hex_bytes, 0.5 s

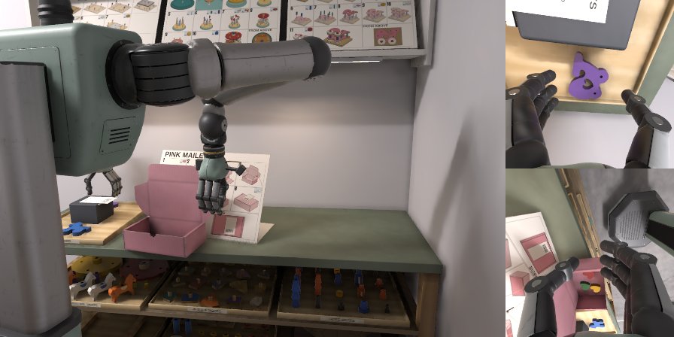R -110 342 1111, 0 100 8, -39 7 -92, 30, tips 0 -25 145, 23 23 147, 0 23 147, -23 23 147. L -620 427 1603, -1 100 3, -99 -1 13, 96, tips 0 57 145, 23 -56 147, 0 -56 147, -23 -56 147. Base. Camera 508, 0 21 98, 100 2 0

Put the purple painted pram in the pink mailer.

802800800800800800C3380080080080080080080080080080080080082A818A6380283E80B3CA800800800800800800800800800800800800800800800
